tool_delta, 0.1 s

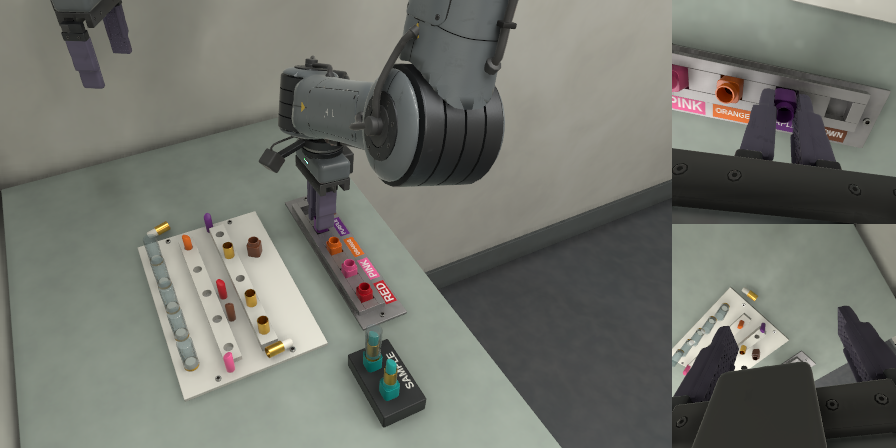R -340 404 781, 0 100 0, 11 0 99, 94. L -32 627 685, -4 99 -11, -43 8 90, 19. Base. Camera 668, -1 69 73, 100 1 0

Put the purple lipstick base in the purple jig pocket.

L498503501500499500481
